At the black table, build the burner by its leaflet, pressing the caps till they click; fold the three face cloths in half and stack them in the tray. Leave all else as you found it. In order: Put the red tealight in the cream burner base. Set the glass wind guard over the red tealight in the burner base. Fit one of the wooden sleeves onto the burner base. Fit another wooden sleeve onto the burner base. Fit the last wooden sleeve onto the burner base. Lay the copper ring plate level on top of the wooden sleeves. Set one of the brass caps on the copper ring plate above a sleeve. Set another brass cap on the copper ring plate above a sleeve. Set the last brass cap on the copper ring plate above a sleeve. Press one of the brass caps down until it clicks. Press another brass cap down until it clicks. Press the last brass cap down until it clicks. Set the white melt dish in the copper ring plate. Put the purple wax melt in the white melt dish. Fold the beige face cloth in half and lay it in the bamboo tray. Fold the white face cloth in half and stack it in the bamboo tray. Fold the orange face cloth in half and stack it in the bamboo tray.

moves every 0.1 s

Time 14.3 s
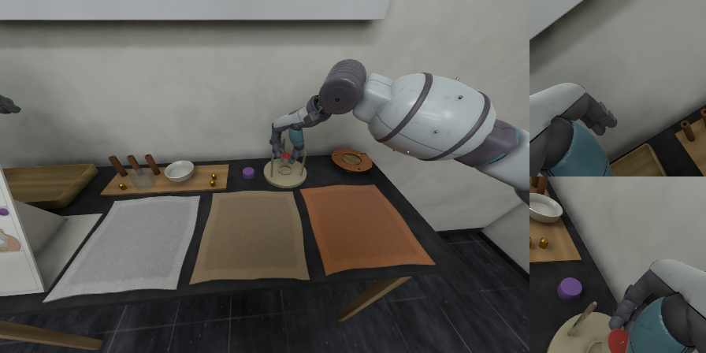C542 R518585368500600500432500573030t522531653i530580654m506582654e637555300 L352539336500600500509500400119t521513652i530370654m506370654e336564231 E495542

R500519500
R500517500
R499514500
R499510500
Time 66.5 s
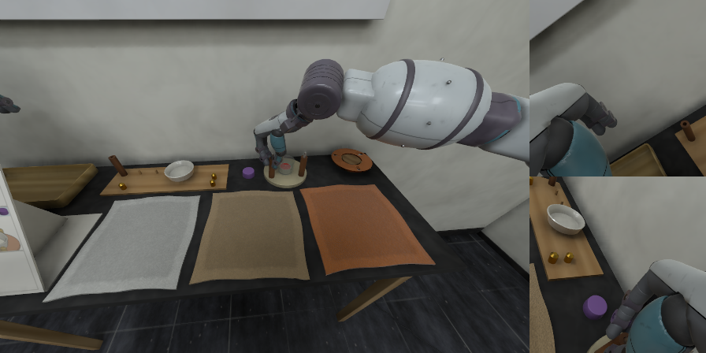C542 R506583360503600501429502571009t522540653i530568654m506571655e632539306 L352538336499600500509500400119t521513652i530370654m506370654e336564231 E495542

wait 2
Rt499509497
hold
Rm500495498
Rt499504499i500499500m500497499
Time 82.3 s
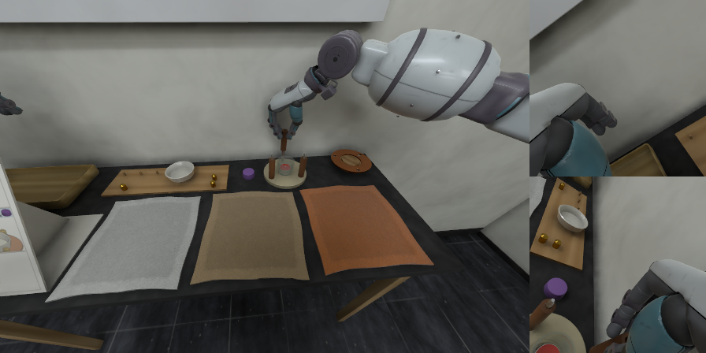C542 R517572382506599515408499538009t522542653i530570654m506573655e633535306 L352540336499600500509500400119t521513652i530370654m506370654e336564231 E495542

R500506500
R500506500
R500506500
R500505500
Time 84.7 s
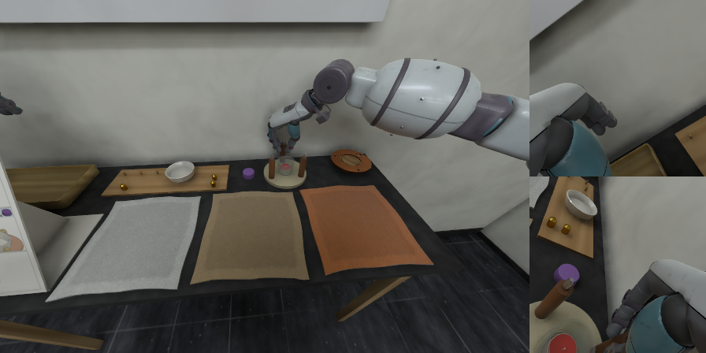C542 R517585382506599515408499538009t522542653i530570654m506573655e633540305 L352540336499600500509500400119t521513652i530370654m506370654e336564231 E495542

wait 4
Rt500505499i500498499m500497499
Rt501500500i500499500m500499500
Rt500499500i500501500m500501500
Ri500501500
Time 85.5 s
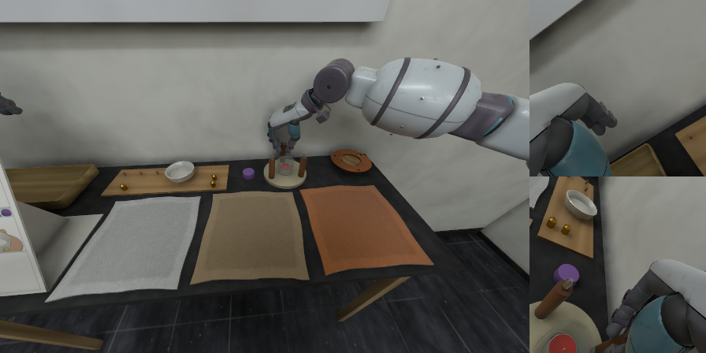C542 R517585382506599515408499538011t522540654i530570655m506573655e633540305 L352540336499600500509500400119t521513652i530370654m506370654e336564231 E495542

Rt500499500i500502500m500501500
Rm500501500
Rt500495500i500505500m500506500
Rt499492499i500510500m500509499
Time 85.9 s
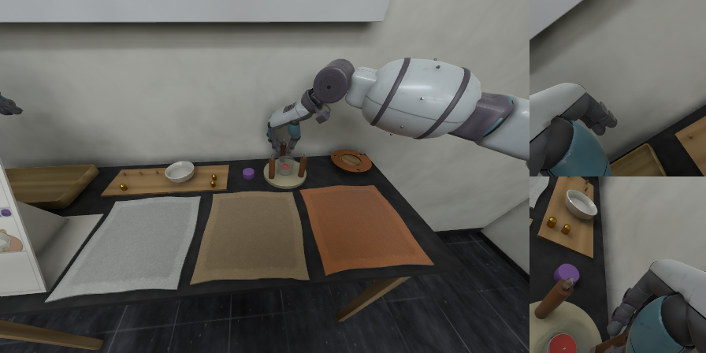C542 R517585382506599515408500538019t522537654i530574654m506578655e633540305 L352540336499600500509500400119t521513652i530370654m506370654e336564231 E495542

Rt499492499i500511500m500509499
Rt500496500
Rm500502500
hold
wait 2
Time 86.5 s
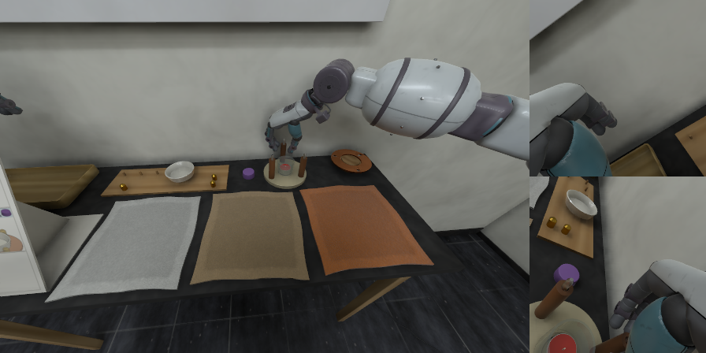C542 R517585382506599515408499538033t521531653i530584654m505585654e633540305 L352540336499600500509500400119t521513652i530370654m506370654e336564231 E495542

R500493500
R501485499
R500476499
R501471498500500499500
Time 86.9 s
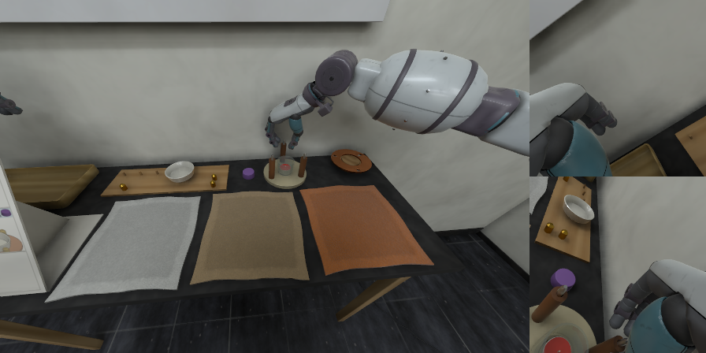C542 R517579381505599515408499538032t522531654i530584654m505585654e633538305 L352540336499600500509500400119t521513652i530370654m506370654e336564231 E495542

R503470498
R506474498t500499500i500502500m500501500e503486497
R513482498500499500500t500496500i500505500m500505500
R520488498499498500500t500492500i500508500m500508500
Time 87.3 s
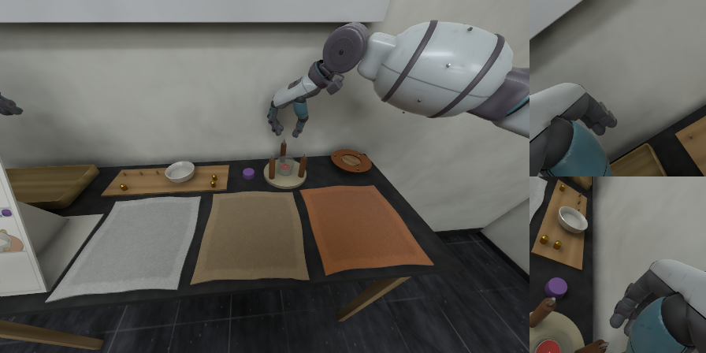C542 R519569381506599515408500538034t521531653i530585654m505585654e635533304 L352540336500600500509500400119t521513652i530370654m506370654e336564231 E495542

R526496498498497500500t500490500i500510500m500510500
R531501498498497501500t500489500i500511500m500510500
R533503498498496501500t500489500i500511500m500511500
R533503498498496500500t500488500i500511500m500511500e516502484
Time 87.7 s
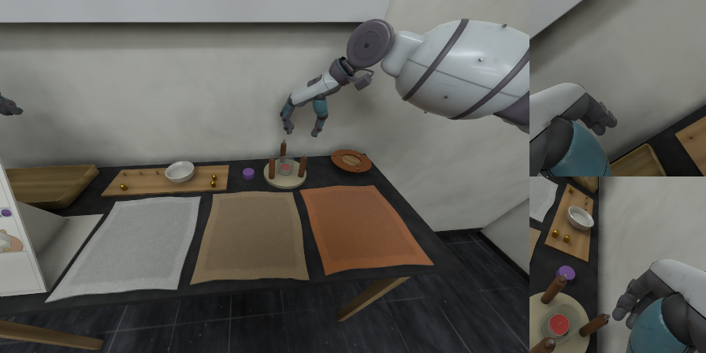C542 R531567379505599513406500534058t521519654i530598655m505597654e641536297 L352540336500600500509500400119t521513652i530370654m506370654e336564231 E495542

R532503498497497500500t500488500i500511500m500511500e515501484
R532503498497497501500t500488500i500511500m500511500e514503484
R533502498498496501500t500489500i500511500m500511500e514503483
R533504497497496500500t500489500i500510500m500511500
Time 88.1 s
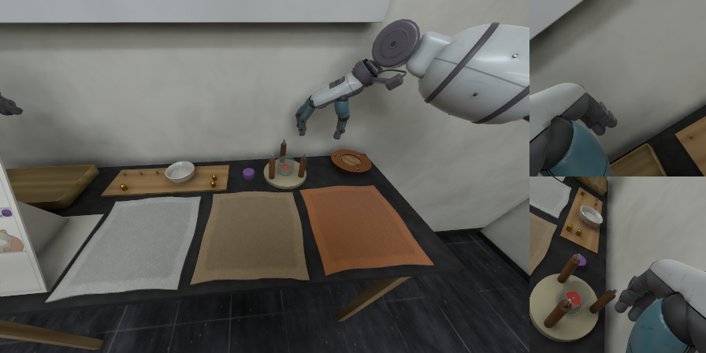C542 R547569378503599510404500528091t521503654i530614655m505614655e648537290 L352540336500600500509500400119t521513652i530370654m506370654e336564231 E495542

R532503498497497500500t500489500i499508500m500511500
R532504499498497500500t500490499i500510500m500511500
R532506501498496500500t500491498i500507500m501510500
R532507502497496500500i500506499
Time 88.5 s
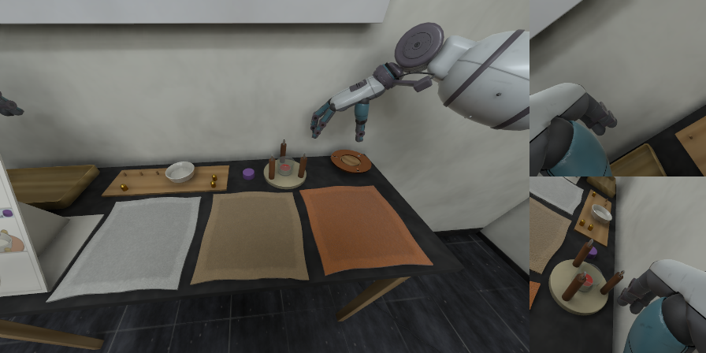C542 R561571378502600507403500523118t521489653i530627654m505628655e652539285 L352540336500600500509500400119t521513652i530370654m506370654e336564231 E495542

R530510504496496500500e504502495
R529513506496496500500e503500496
R528514507497495500500
R527514506497495500500
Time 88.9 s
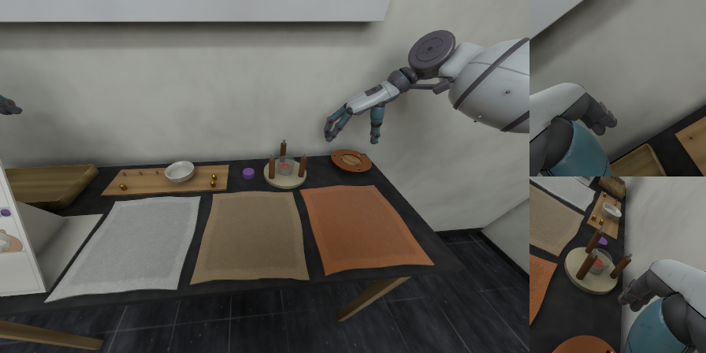C542 R574575379500600502401500516119t521486652i530628654m506630655e654540283 L352540336500600500509500400119t521513652i530370654m506370654e336564231 E495542

R522519505497497500500
R515522504498498500500
R507524502
R502522501
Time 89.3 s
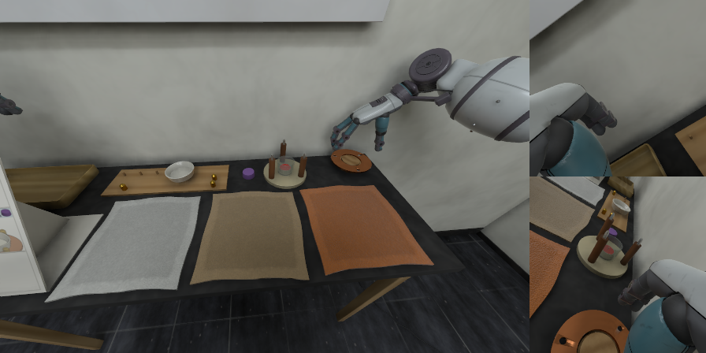C542 R581584381500600499401500512119t521486652i530628654m506630655e653543282 L352540336499600500509500400119t521513652i530370654m506370654e336564231 E495542

R500517500
R500511500
R500506500
hold
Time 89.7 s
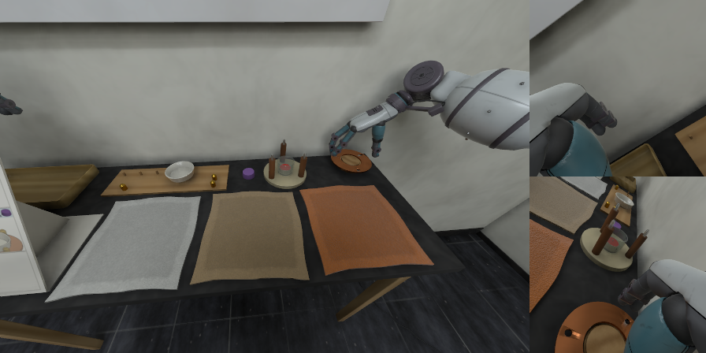C542 R581590381500600499401500512119t521486652i530628654m506630655e654545282 L352540336499600500509500400119t521513652i530370654m506370654e336564231 E495542

hold
hold
Rt500499500i500504499
Rt501492497i500512495m500505497
Rt498483491i500522487m500514491
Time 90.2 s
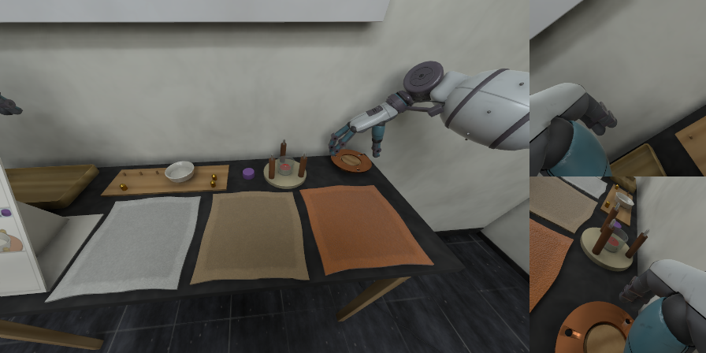C542 R581590381500600499401500512119t521481650i530636651m506633653e654545282 L352540336499600500509500400119t521513652i530370654m506370654e336564231 E495542

Rt500476485i500523483m500525483
Rt503479484i500518484m500525481
Rt504486487m500514486
Ri500506493m500506493
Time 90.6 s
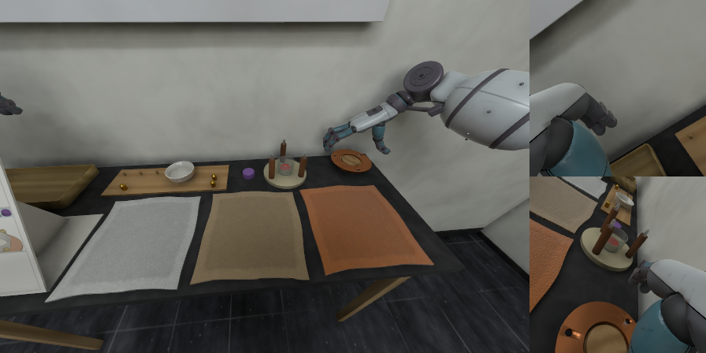C542 R581590381500600499401500512119t524457632i530657633m506659633e654545282 L352540336499600500509500400119t521513652i530370654m506370654e336564231 E495542

Rt496498496
Rt497499498
R500501500t498504502i500495505m500497503
R500502500t500507507i500491509m500493507
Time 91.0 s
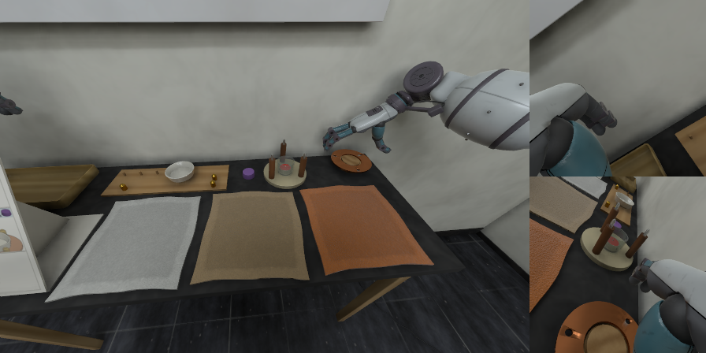C542 R581590381500600499401500512119t521458631i530657633m506658633e654545282 L352540336499600500509500400119t521513652i530370654m506370654e336564231 E495542

R500505500t500510510i500488511m500490510
R499507500t500511510i500495505m500489510
R499508499t500504504i500495504m500495504e501499499
R499508499501500500500t501501501i500496503m500496503
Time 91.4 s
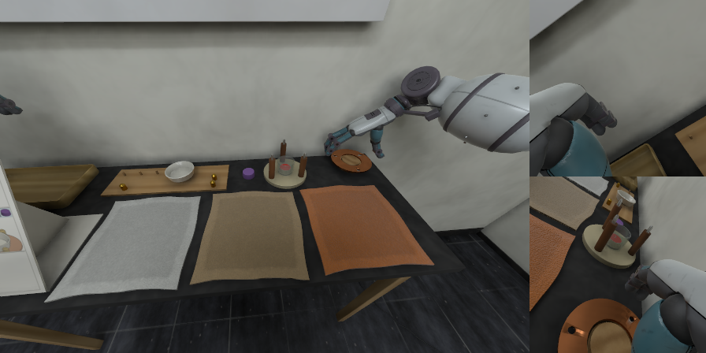C542 R581593381500600499401500512119t521468641i530648642m506648643e654545282 L352539336499600500509500400119t521513652i530370654m506370654e336564231 E495542

R500507500t500500499
R500506500t500501500
R500505500t500502500
R499504500t500499499i500499500m500499500
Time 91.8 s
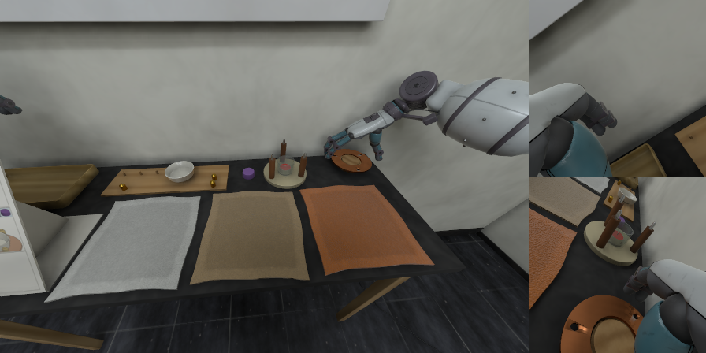C542 R581596381500600500401500512119t521469642i530645644m506646645e654546281 L352539336499600500509500400119t521513652i530370654m506370654e336564231 E495542

Rt500502501i500497501m500498500
Ri500501500m500499500
hold
Rm500501500
hold
R500501500i500499500
R500504500
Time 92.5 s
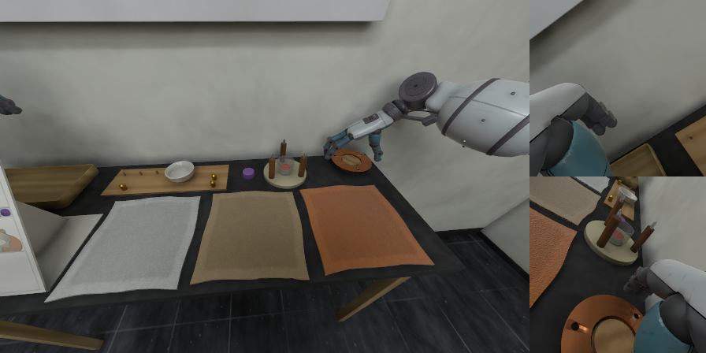C542 R581596381500600500401500512119t521471642i530645644m506646645e654546281 L352539336499600500509500400119t521513652i530370654m506370654e336564231 E495542

R500506500
R500506500
R500505500
R500505500
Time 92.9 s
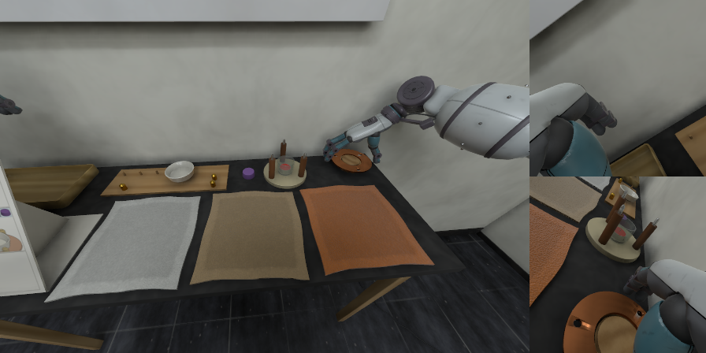C542 R581598381500600500401500512119t521471642i530645644m506646645e654547281 L352539336499600500509500400119t521513652i530370654m506370654e336564231 E495542

R500504500
hold
R500501500
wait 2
Rt500504502i500497502m500497502
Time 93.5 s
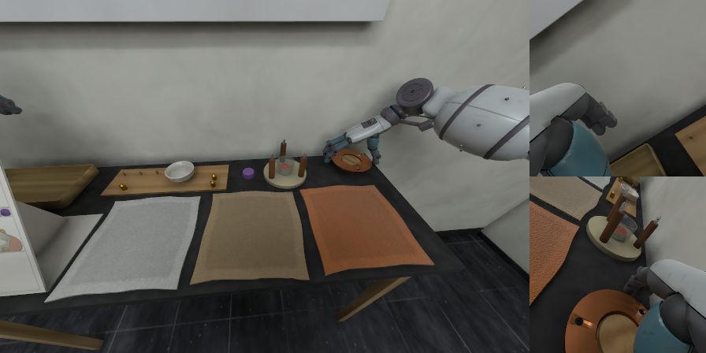C542 R581600381500600500401500512119t521471642i530645644m506646645e654548281 L352539336499600500509500400119t521513652i530370654m506370654e336564231 E495542

Rt500505504i500496504m500495504
Ri500496503
Rt500503502i500494504m500495504
Ri500493504m500495503
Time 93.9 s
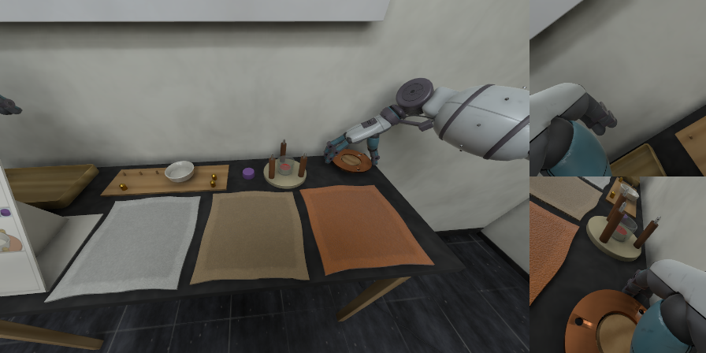C542 R581599381500600500401500512119t521476646i530640648m506640649e654548281 L352539336499600500509500400119t521513652i530370654m506370654e336564231 E495542

Rt500502500m500494503
Rt500502501i500499500m500494503
Rt500503502m500495503
Rt500498499m500495502
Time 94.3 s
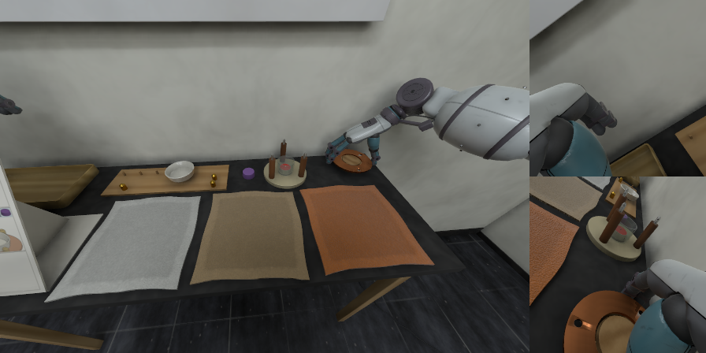C542 R581599381500600500401500512119t521478647i530637649m506633653e654548281 L352539336499600500509500400119t521513652i530370654m506370654e336564231 E495542

Rm500495501
Rt501504501i500498501m500499500
Rt501512504i500494502m500498500
Rt500518506i500490504m500495501
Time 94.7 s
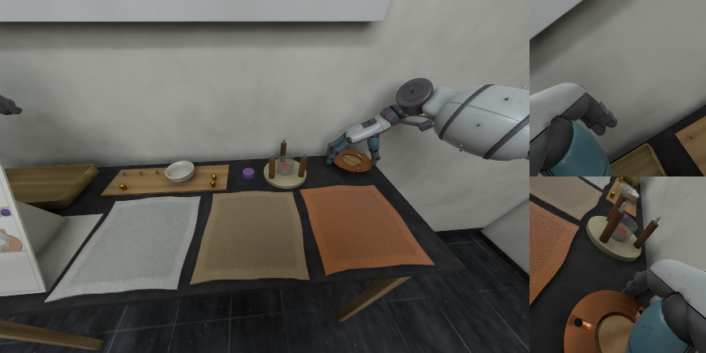C542 R581599381500600500401500512119t522480648i530636650m506631654e654548281 L352539336499600500509500400119t521513652i530370654m506370654e336564231 E495542

Rt500517505i500488504m500493501
Rt499515504m500492501
Rm500492501
hold
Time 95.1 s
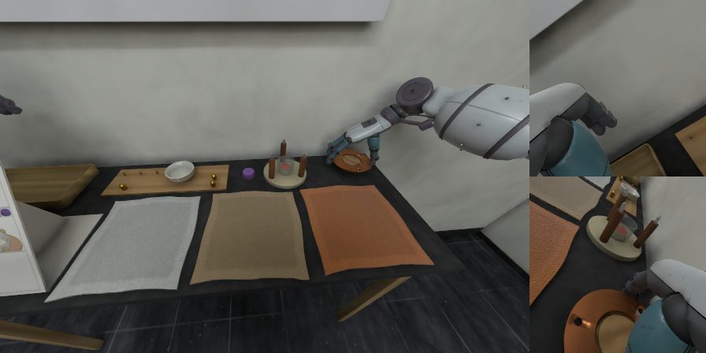C542 R581599381501600500401501512119t521482649i531637650m505630654e654547282 L352539336499600500509500400119t521513652i530370654m506370654e336564231 E495542

hold
R500498500
R499495500t500513503i498486504
R499491500
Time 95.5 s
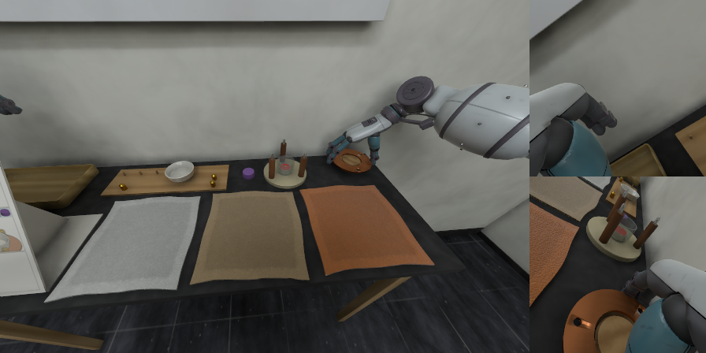C542 R581598380501600500401501512119t521482650i531637650m505630654e654547281 L352539336499600500509500400119t521513652i530370654m506370654e336564231 E495542

R500486499
R501484498
R501483498
R500485499e500492501
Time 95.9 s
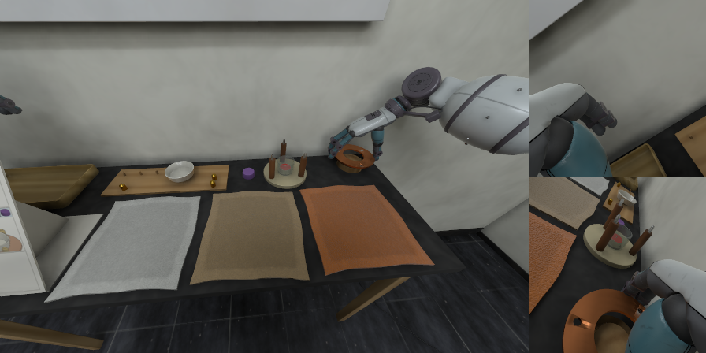C542 R581592380500600500401500512119t522482650i531637650m505630654e654546281 L352539336499600500509500400119t521513652i530370654m506370654e336564231 E495542

R500488500
R500491500t499512502i497485504m502493501
R500494499
hold
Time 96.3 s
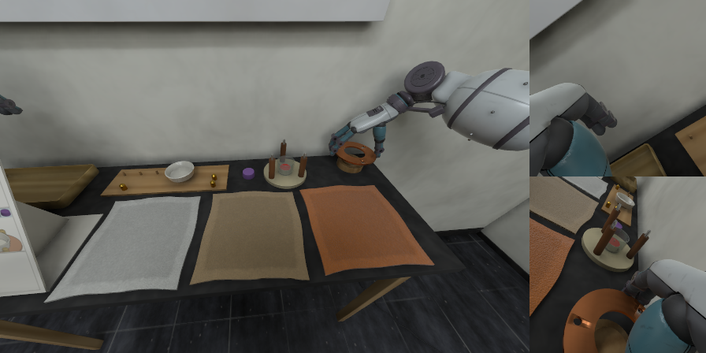C542 R581590380500600500401500512119t522483650i530637649m505630654e654544281 L352540336499600500509500400119t521513652i530370654m506370654e336564231 E495542

R500497500
hold
Rt498510502m503492501
hold
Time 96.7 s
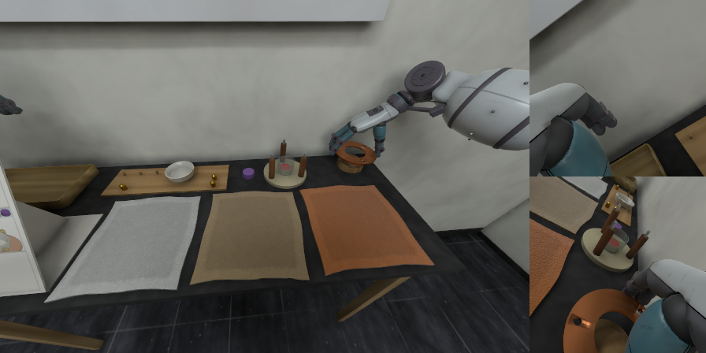C542 R581590380500600500401500512119t522482649i530636649m506630654e654544281 L352540336499600500509500400119t521513652i530370654m506370654e336564231 E495542

R499493499
R499487498500502500500
R498480496500503500500
R498476495500504500500
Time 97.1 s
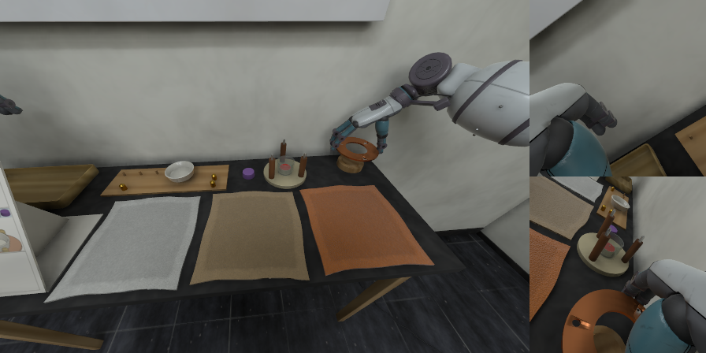C542 R580584379500600500401500515119t521482649i530636649m506630654e655543280 L352540336499600500509500400119t521513652i530370654m506370654e336564231 E495542

R498474495500504500500
R498474496500504500500
R496475496500505500500
R494477496500506500500e502489497
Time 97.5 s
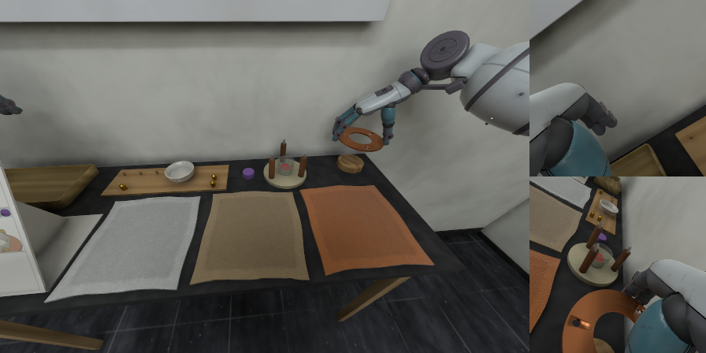C542 R579574377500600500403500522119t521482649i530636649m506630654e656540279 L352540336499600500509500400119t521513652i530370654m506370654e336564231 E495542

R492481496500506500500
R489484495500507501500
R486489495499508501500
R485490496500508500500i497484505
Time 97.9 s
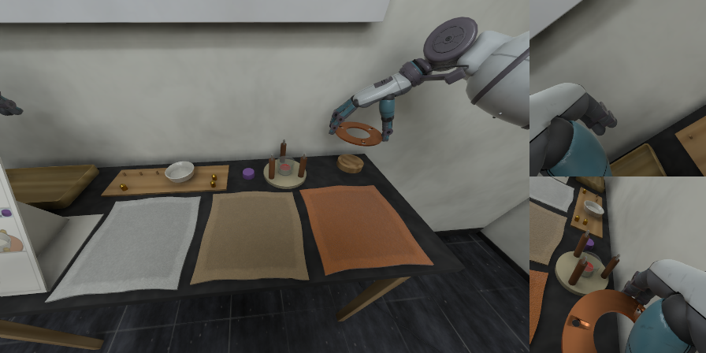C542 R574568376500600499406500533119t521482650i530636649m506630654e656538278 L352540336499600500509500400119t521513652i530370654m506370654e336564231 E495542

R482494496500508500500
R480496495500510500500
R479498495500510500500
R478497495501510501500
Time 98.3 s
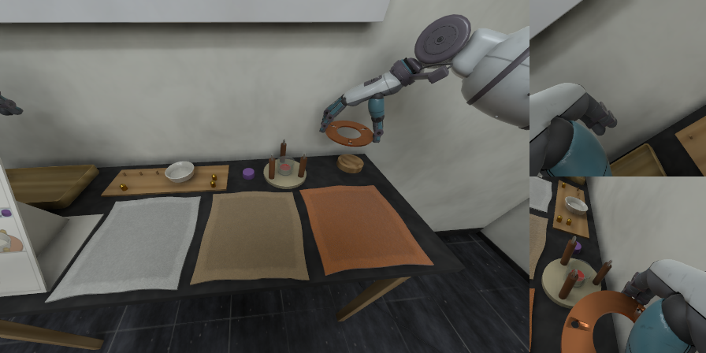C542 R565567374500600499411500546119t521482649i530636650m506630654e656537278 L352540336499600500509500400119t521513652i530370654m506370654e336564231 E495542

R478498495501510501500
R479498496500510500500e498493503
R479498496500510500500
R478497496500510500500
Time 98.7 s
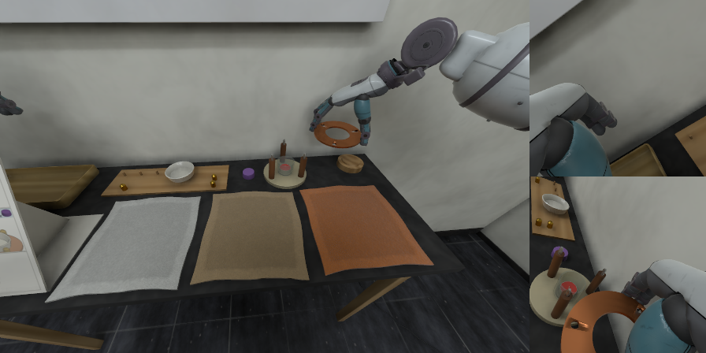C542 R556567372500600500420500560119t521482649i530636650m506630654e655535280 L352540336499600500509500400119t521513652i530370654m506370654e336564231 E495542

R478498495500510500500
R479497495501510501500
R479498496501509501500
R478498496500509500500
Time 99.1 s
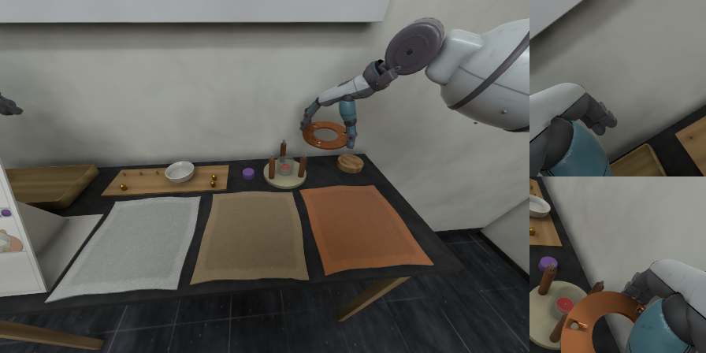C542 R546567371499600500430500571119t521482649i530636650m506629654e653534283 L352540336499600500509500400119t521513652i530370654m506370654e336564231 E495542

R476499496500510500500
R476498497500510500500e490493513
R476498497500509500500
R476498498500509500500
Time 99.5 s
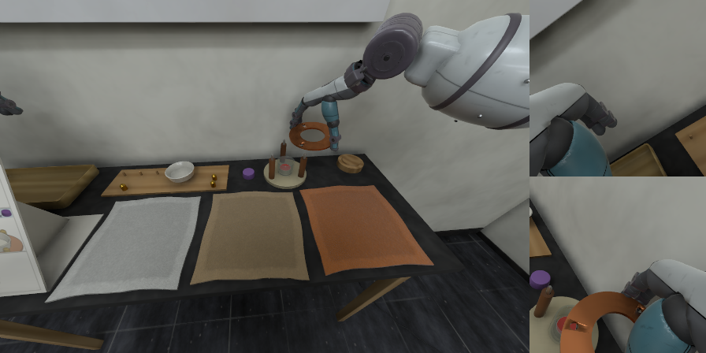C542 R536567369500600499441500581119t521482649i530636650m506629654e649532289 L352540336499600500509500400119t521513652i530370654m506370654e336564231 E495542

R475500497500509500500
R475500498501509500500
R475499498501509500500
R475499498500508500500e482492518
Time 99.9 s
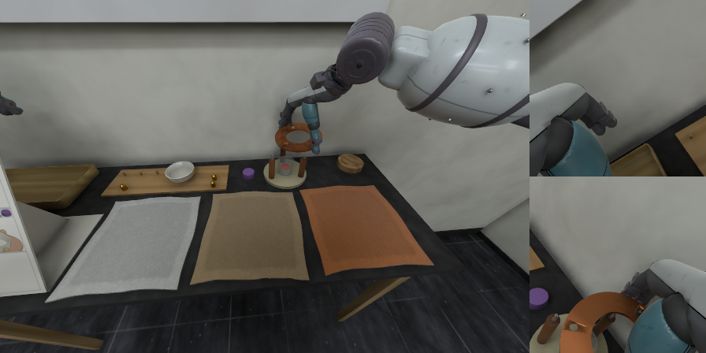C542 R527567369500600500452500587119t521482649i530636650m506629654e642531296 L352540336499600500509500400119t521513652i530370654m506370654e336564231 E495542

R478502498500507500500
R483506499500506500500
R490513499500504500500t501516504i501491503m499495501
R496517500t501516505i502494503m498494500
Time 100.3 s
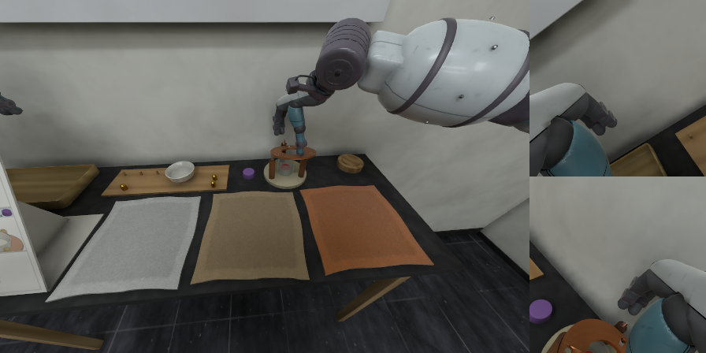C542 R519570368500600499460500592104t520496653i529621655m507622655e636530302 L352540336499600500509500400119t521513652i530370654m506370654e336564231 E495542

R500517499m498494500
R501509500t501516501i500489501m499489499
Rt501512500i500491500
Rt501505500i500496500m500494500
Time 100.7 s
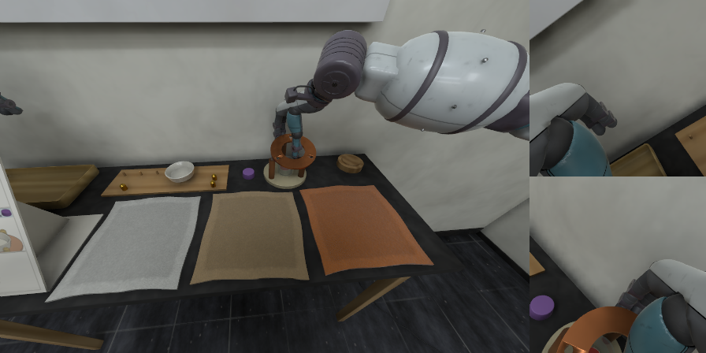C542 R519573368500600500460500592077t522513656i529610657m506611654e636532302 L352540336499600500509500400119t521513652i530370654m506370654e336564231 E495542

R500500500t500502499i500498499m500496500
Rt500501499i500497499m500497500
R500499501t500500499i500499499
R499500501t500496499i500500499m500497500
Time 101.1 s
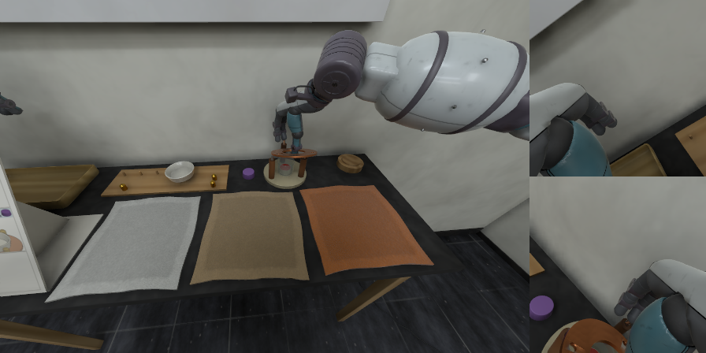C542 R519573369500600500460500592072t521515655i529608656m506608654e636532302 L352540336499600500509500400119t521513652i530370654m506370654e336564231 E495542

R499500502t500498499i500499499m500496500
R499500502t500499499i500497499m500496500
R499500502t501502499i500496500m500495500
R499500502t501504499i500495500
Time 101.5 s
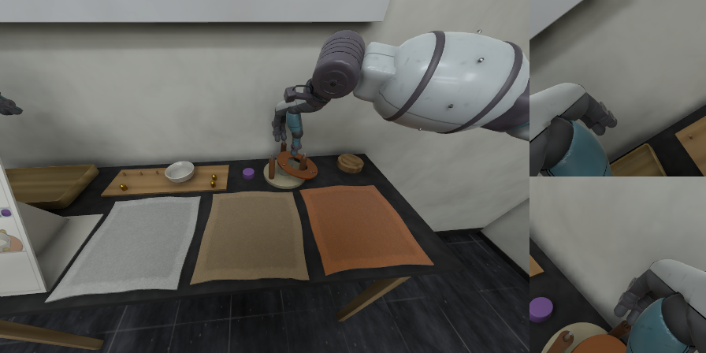C542 R518573370500600500460500591068t522515654i529604655m506602654e636532303 L352540336499600500509500400119t521513652i530370654m506370654e336564231 E495542

R499500502t500498500i500499500m500501500
hold
hold
hold
hold
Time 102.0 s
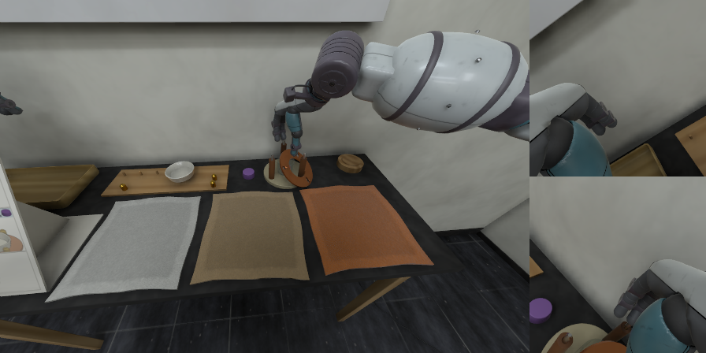C542 R518573370500600500460500592071t521513654i529604655m506604654e635532303 L352540336499600500509500400119t521513652i530370654m506370654e336564231 E495542

R501494499t500498500i500501500m500501500
R502487498t500497500i500502500m500502500
R503480496500501500500t500494500i500506500m500505500
R504478495500502501500t500498500i500502500m500502500
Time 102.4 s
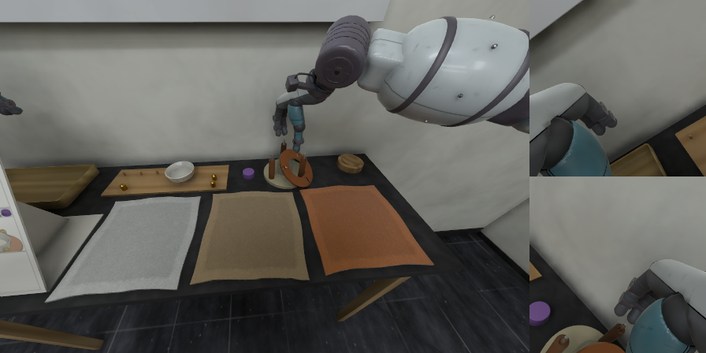C542 R519567369499600500461500592078t521509654i529608655m506607654e636530302 L352540336500600500509500400119t521513652i530370654m506370654e336564231 E495542

R506482494500504503500t500496500i500504500m500504500
R508490495500507505500
R510496495500509506500t500494500i500506500m500506500e511500489
R510499495500509506500t500497500i500502500m500502500e512500488
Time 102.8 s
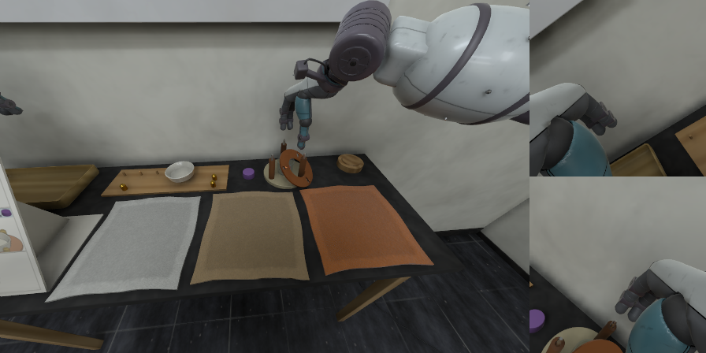C542 R522563367493600501469497595085t521506654i529611655m506611654e640530299 L352540336500600500509500400119t521513652i530370654m506370654e336564231 E495542

R510499495500509507500t500495500i500504500m500505500
R510500495500510507500m500503500
R510500495500510507500t500494500i500506500m500506500
R510499494500510507500t500497500i500503500m500503500
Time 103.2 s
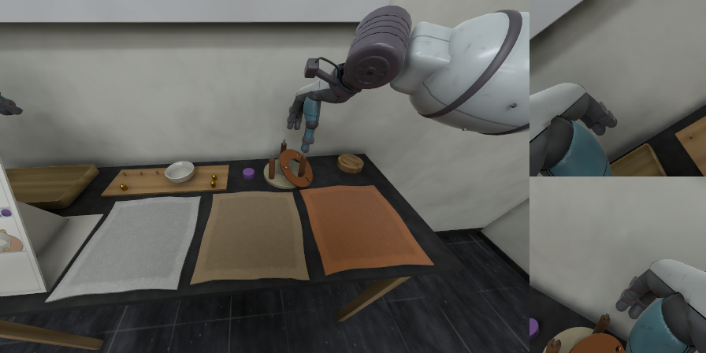C542 R526563364481598503486494599098t521499654i530617655m505617654e645531293 L352540336500600500509500400119t521513652i530370654m506370654e336564231 E495542

R510499494500510507500t500495500i500505500m500505500
R510500494499510506500
R510500495500510506500t501495500i500506500m500506500
R509500495500509507500t501498500i500503500m500503500
